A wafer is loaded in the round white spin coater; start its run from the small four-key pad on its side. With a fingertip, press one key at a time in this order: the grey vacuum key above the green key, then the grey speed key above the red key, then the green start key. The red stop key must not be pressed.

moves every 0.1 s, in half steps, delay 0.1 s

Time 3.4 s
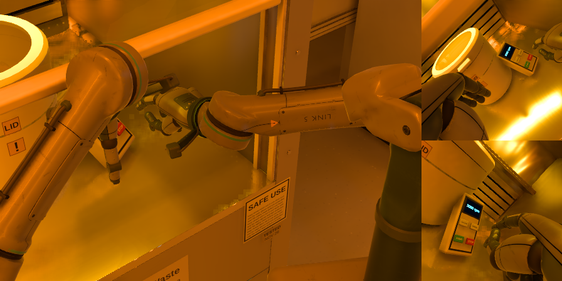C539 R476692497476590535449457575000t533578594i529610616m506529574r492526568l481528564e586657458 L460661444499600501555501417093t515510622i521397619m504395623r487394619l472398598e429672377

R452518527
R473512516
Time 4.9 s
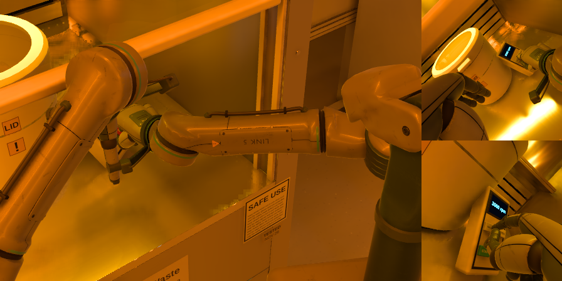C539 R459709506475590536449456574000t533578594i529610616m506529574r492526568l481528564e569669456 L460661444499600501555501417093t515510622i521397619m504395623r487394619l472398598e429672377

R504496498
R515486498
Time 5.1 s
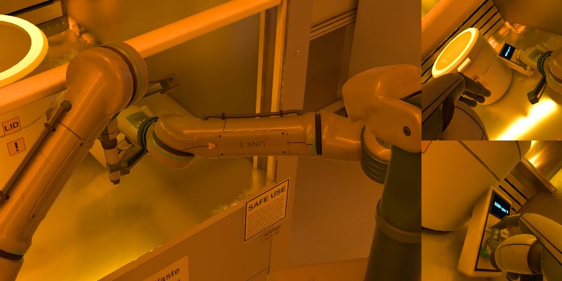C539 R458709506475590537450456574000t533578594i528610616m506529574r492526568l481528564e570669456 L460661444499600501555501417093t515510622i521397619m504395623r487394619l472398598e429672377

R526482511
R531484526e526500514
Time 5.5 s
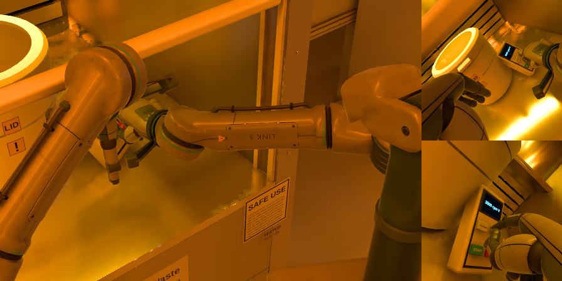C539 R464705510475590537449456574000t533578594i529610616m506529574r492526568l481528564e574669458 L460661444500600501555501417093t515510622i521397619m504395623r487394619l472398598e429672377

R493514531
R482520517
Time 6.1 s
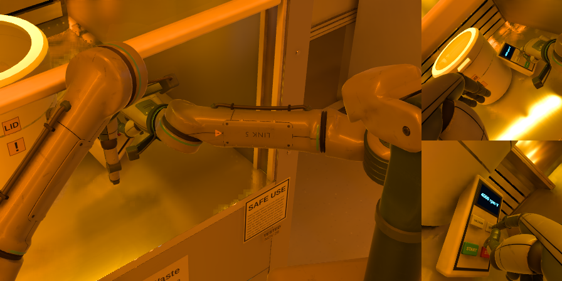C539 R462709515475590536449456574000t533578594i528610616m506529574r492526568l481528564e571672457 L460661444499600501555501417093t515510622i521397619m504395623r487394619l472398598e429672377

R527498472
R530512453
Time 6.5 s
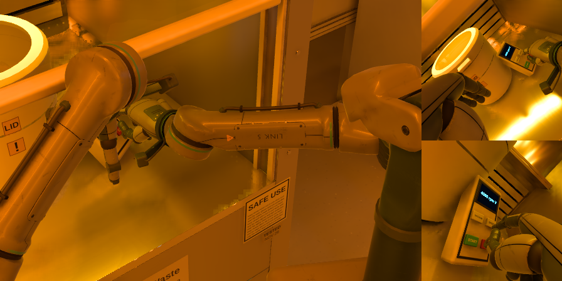C539 R467709508475590537450455574000t533578594i529610616m506529574r492526568l481528564e578668460 L460661444500600501555501417093t515510622i521397619m504395623r487394619l472398598e429672377

R494538475
R483528497
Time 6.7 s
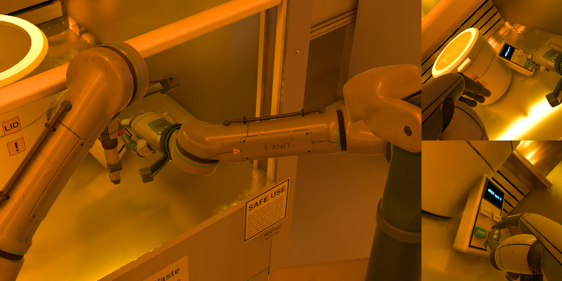C539 R468714504475590537449456574000t533578594i529610616m506529574r492526568l481528564e578669460 L460661444500600501555501417093t515510622i521397619m504395623r487394619l472398598e429672377

R483518504e482520498
R491510504
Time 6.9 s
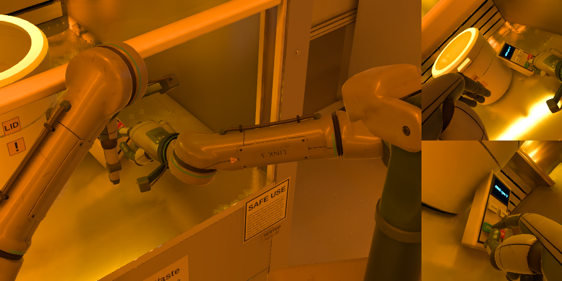C539 R465717504475590536449456574000t533578594i529610616m506529574r492526568l481528564e576671459 L460661444500600501555501417093t515510622i521397619m504395623r487394619l472398598e429672377

R506496499
R518486495
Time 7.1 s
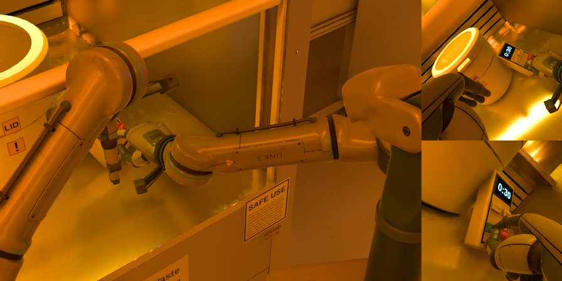C539 R465717504475590537450455574000t533578594i529610616m506529574r492526568l481528564e576671459 L460661444499600501555501417093t515510622i521397619m504395623r487394619l472398598e429672377

R532472487
R547460478
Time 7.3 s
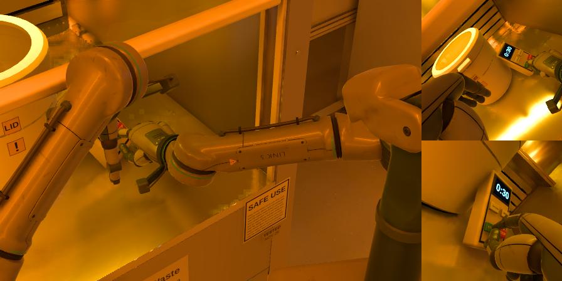C539 R468715503475590537449456574000t533578594i529610616m506529574r492526568l481528564e580668460 L460661444500600501555501417093t515510622i521397619m504395623r487394619l472398598e429672377

R562452466
R572448457
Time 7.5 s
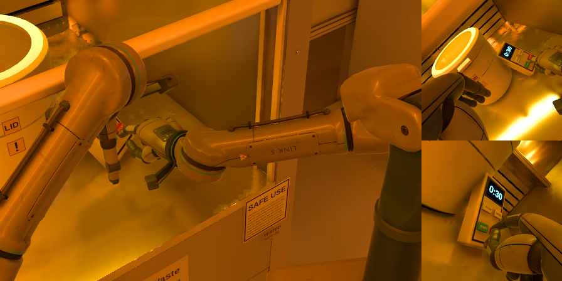C539 R473710500475590537450456574000t533578594i529610616m506529574r492526568l481528564e587663460 L460661444500600501555501417093t515510622i521397619m504395623r487394619l472398598e429672377

R576450453e575458497
R574454450e574462492
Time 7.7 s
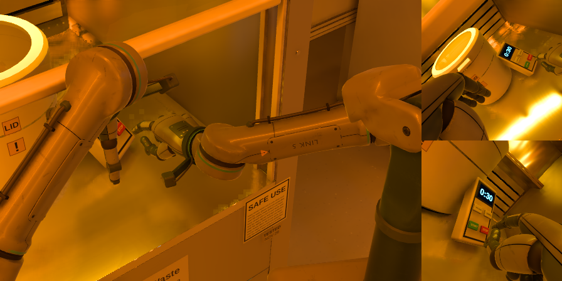C539 R481704495474589537450455574000t533578594i529610616m506529574r492526568l481528564e595658460 L460661444500600501555501417093t515510622i521397619m504395623r487394619l472398598e429672377

R570460452e567466488
R560466457e558472487
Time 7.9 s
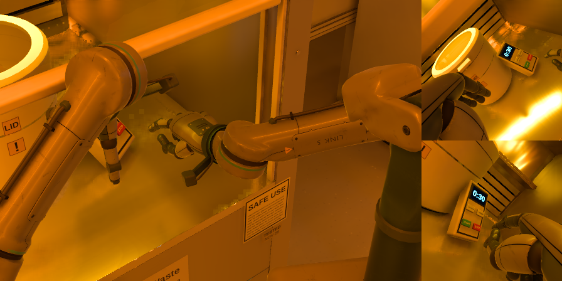C539 R489699490474589537450455574000t533578594i529610616m506529574r492526568l481528564e603654459 L460661444500600501555501417093t515510622i521397619m504395623r487394619l472398598e429672377

R546474468
R530484479
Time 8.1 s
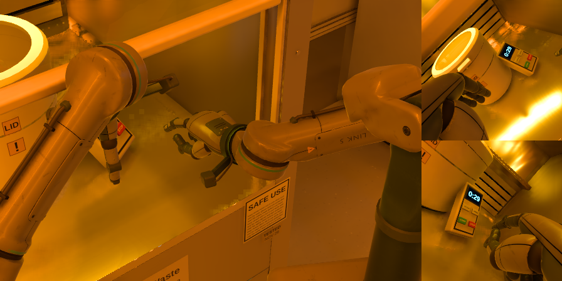C539 R495696485474589537450455574000t533578594i529610616m506529574r492526568l481528564e608652458 L460661444500600501555501417093t515510622i521397619m504395623r487394619l472398598e429672376

R514492490
hold
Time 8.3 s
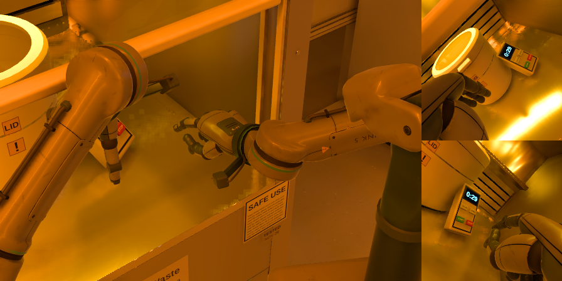C539 R498695483475590537450455574000t533578594i529610616m506529574r492526568l481528564e610651457 L460661444500600501555501417093t515510622i521397619m504395623r487394619l472398598e429672376

hold
hold
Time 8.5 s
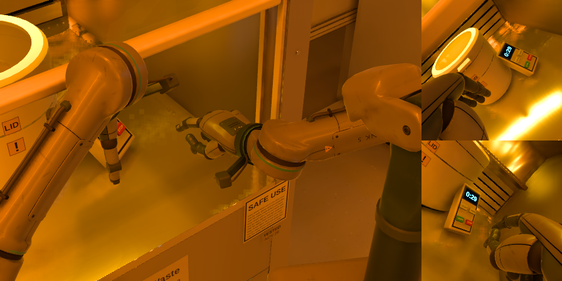C539 R498694483475590536449456574000t533578594i529610616m506529574r492526568l481528564e610651457 L460661444500600501555501417093t515510622i521397619m504395623r487394619l472398598e429672376

hold
hold
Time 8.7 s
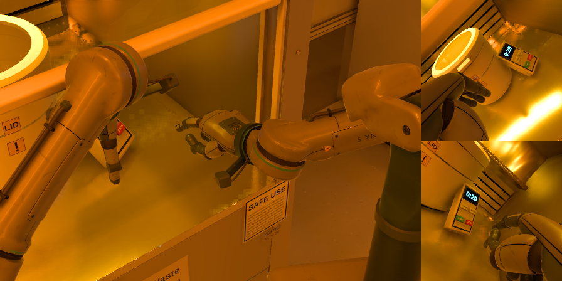C539 R498694483475590536449456574000t533578594i529610616m506529574r492526568l481528564e610651457 L460661444500600501555501417093t515510622i521397619m504395623r487394619l472398598e429672377

hold
hold
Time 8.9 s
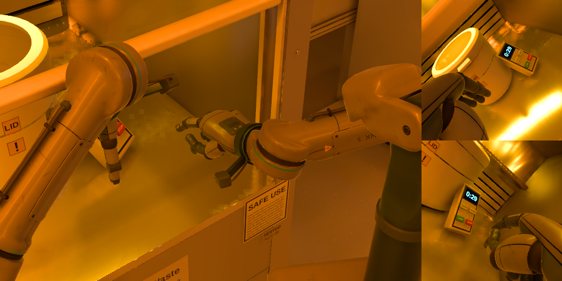C539 R498694483475590536449456574000t533578594i529610616m506529574r492526568l481528564e610651457 L460661444499600501555501417093t515510622i521397619m504395623r487394619l472398598e429672377

hold
hold
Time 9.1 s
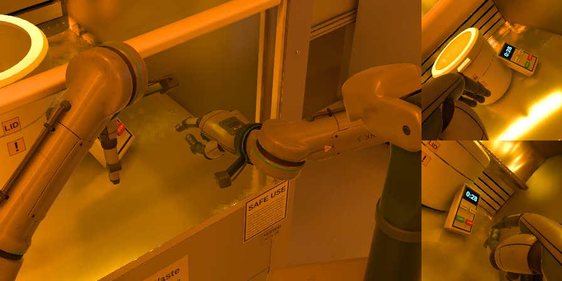C539 R498694483475590536449456574000t533578594i529610616m506529574r492526568l481528564e610651457 L460661444500600501555501417093t515510622i521397619m504395623r487394619l472398598e429672377

hold
hold
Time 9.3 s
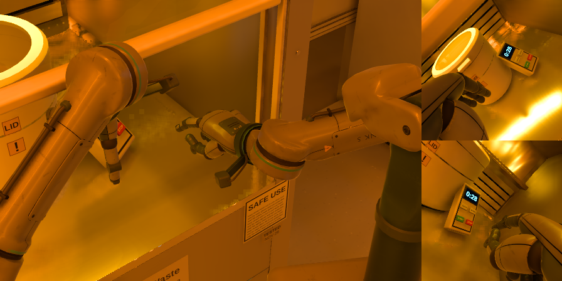C539 R498694483475590536449456574000t533578594i529610616m506529574r492526568l481528564e610651457 L460661444499600501555501417093t515510622i521397619m504395623r487394619l472398598e429672377

hold
hold
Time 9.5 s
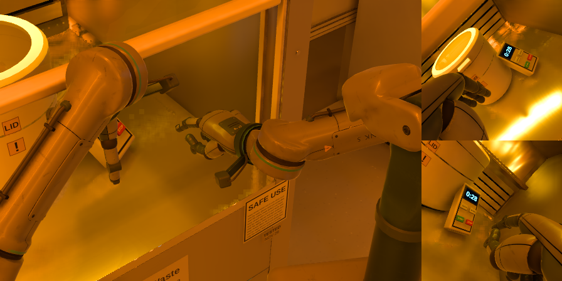C539 R498694483475590536449456574000t533578594i529610616m506529574r492526568l481528564e610651457 L460661444499600501555501417093t515510622i521397619m504395623r487394619l472398598e429672377

hold
hold
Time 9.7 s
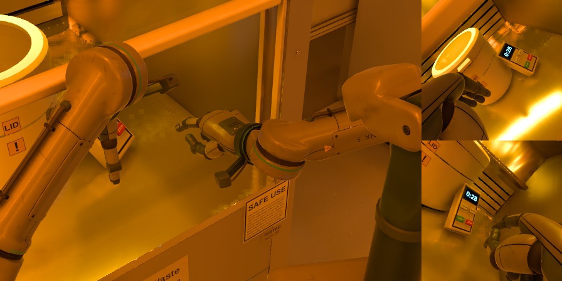C539 R498694483475590536449456574000t533578594i529610616m506529574r492526568l481528564e610651457 L460661444499600501555501417093t515510622i521397619m504395623r487394619l472398598e429672377

hold
hold
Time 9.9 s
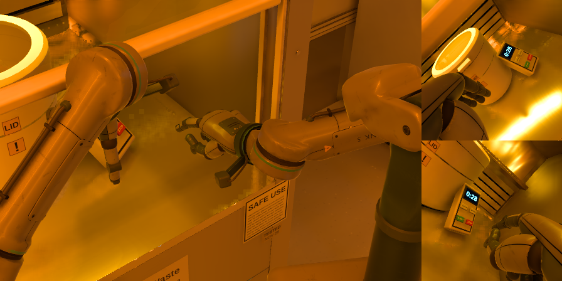C539 R498694483475590536449456574000t533578594i529610616m506529574r492526568l481528564e610651457 L460661444499600501555501417093t515510622i521397619m504395623r487394619l472398598e429672377

hold
hold
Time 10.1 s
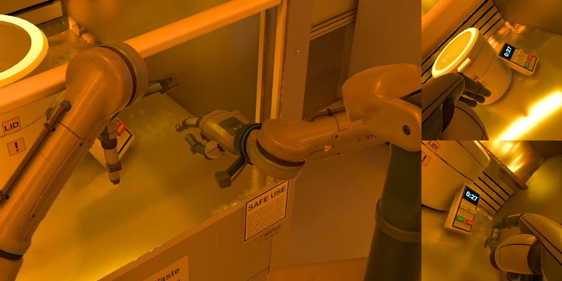C539 R498694483475590536449456574000t533578594i529610616m506529574r492526568l481528564e610651457 L460661444499600501555501417093t515510622i521397619m504395623r487394619l472398598e429672377

hold
hold
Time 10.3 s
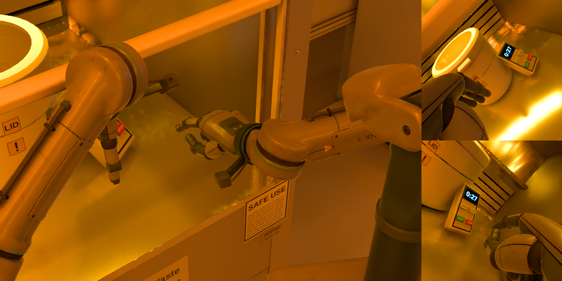C539 R498694483475590536449456574000t533578594i529610616m506529574r492526568l481528564e610651457 L460661444499600501555501417093t515510622i521397619m504395623r487394619l472398598e429672377

hold
hold
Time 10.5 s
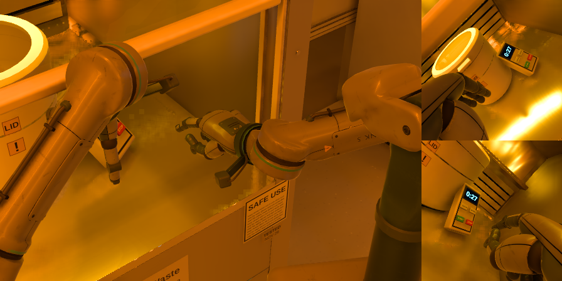C539 R498694483475590536449456574000t533578594i529610616m506529574r492526568l481528564e610651457 L460661444500600501555501417093t515510622i521397619m504395623r487394619l472398598e429672377

hold
hold
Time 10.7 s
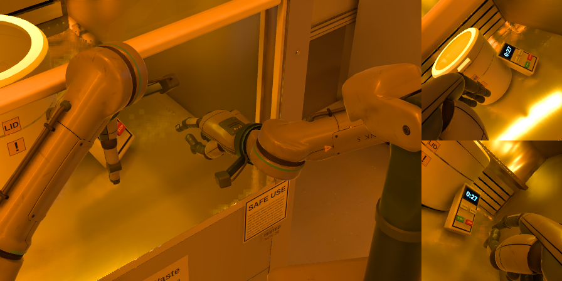C539 R498694483475590536449456574000t533578594i529610616m506529574r492526568l481528564e610651457 L460661444500600501555501417093t515510622i521397619m504395623r487394619l472398598e429672377

hold
hold
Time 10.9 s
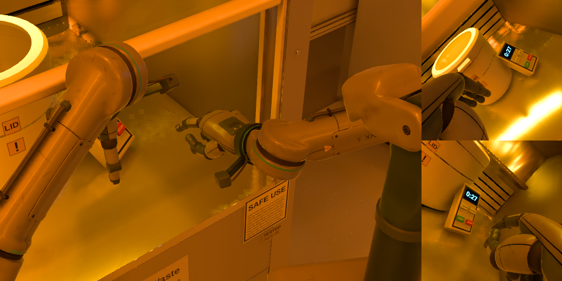C539 R498694483475590536449456574000t533578594i529610616m506529574r492526568l481528564e610651457 L460661444500600501555501417093t515510622i521397619m504395623r487394619l472398598e429672377

hold
hold
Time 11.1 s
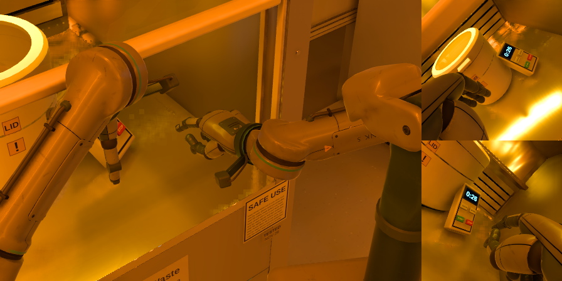C539 R498694483475590536449456574000t533578594i529610616m506529574r492526568l481528564e610651457 L460661444500600501555501417093t515510622i521397619m504395623r487394619l472398598e429672377

hold
hold
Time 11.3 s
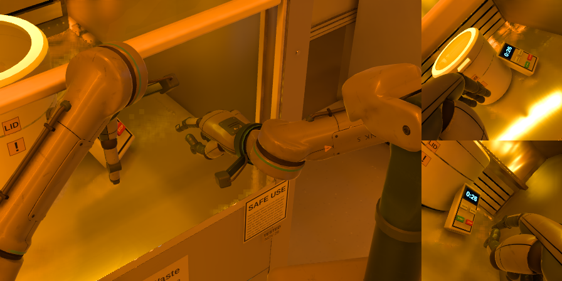C539 R498694483475590536449456574000t533578594i529610616m506529574r492526568l481528564e610651457 L460661444500600501555501417093t515510622i521397619m504395623r487394619l472398598e429672377

hold
hold
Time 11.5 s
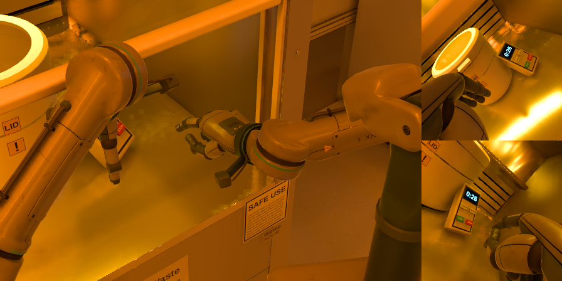C539 R498694483475590536449456574000t533578594i529610616m506529574r492526568l481528564e610651457 L460661444500600501555501417093t515510622i521397619m504395623r487394619l472398598e429672377

hold
hold
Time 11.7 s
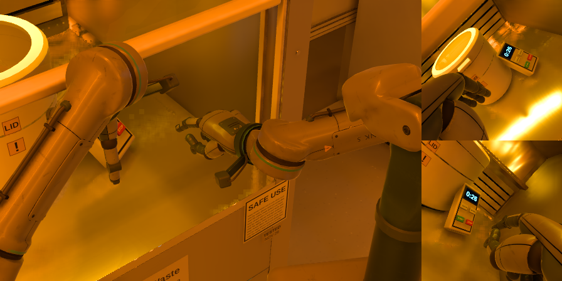C539 R498694483475590536449456574000t533578594i529610616m506529574r492526568l481528564e610651457 L460661444500600501555501417093t515510622i521397619m504395623r487394619l472398598e429672377

hold
hold
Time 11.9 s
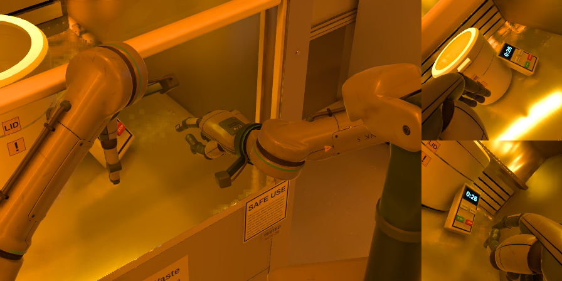C539 R498694483475590536449456574000t533578594i529610616m506529574r492526568l481528564e610651457 L460661444499600501555501417093t515510622i521397619m504395623r487394619l472398598e429672377

hold
hold
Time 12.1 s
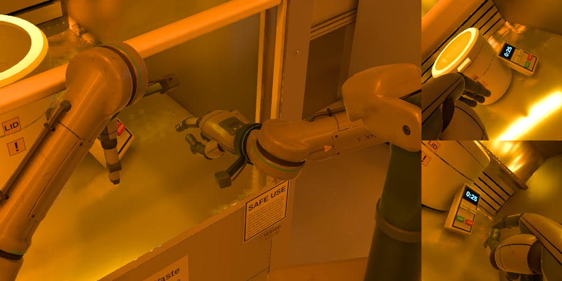C539 R498694483475590536449456574000t533578594i529610616m506529574r492526568l481528564e610651457 L460661444499600501555501417093t515510622i521397619m504395623r487394619l472398598e429672377

hold
hold
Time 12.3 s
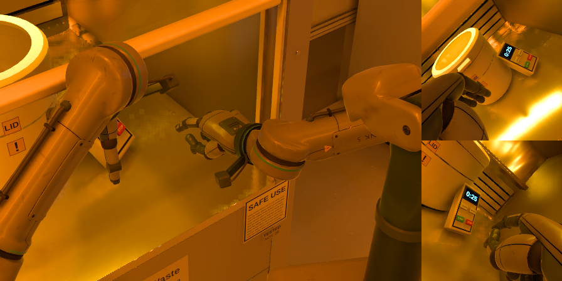C539 R498694483475590536449456574000t533578594i529610616m506529574r492526568l481528564e610651457 L460661444499600501555501417093t515510622i521397619m504395623r487394619l472398598e429672377

hold
hold
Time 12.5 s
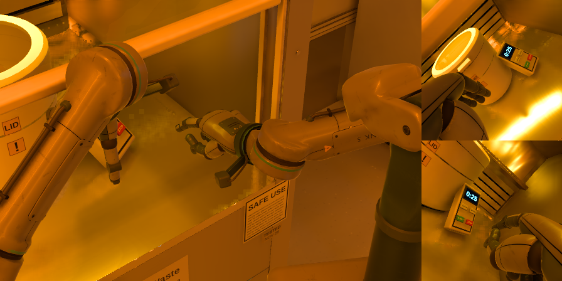C539 R498694483475590536449456574000t533578594i529610616m506529574r492526568l481528564e610651457 L460661444500600501555501417093t515510622i521397619m504395623r487394619l472398598e429672377

done
